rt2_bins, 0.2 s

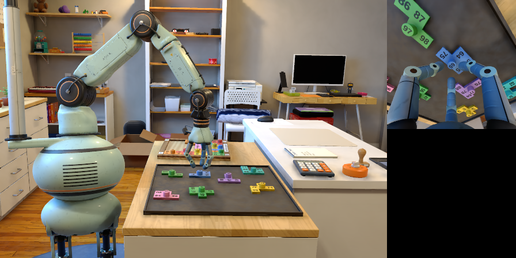R -274 -439 778, 0 0 -100, -7 -100 0, 34, tips 0 -25 146, 22 12 146, -21 12 147. Base. Camera -1521 -6 1197, 93 -30 -21, -30 -95 2

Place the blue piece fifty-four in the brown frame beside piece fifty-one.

0 128 127 117 128 128 129 208 128 130 128 127 127 128 129 128 129 128 128 128
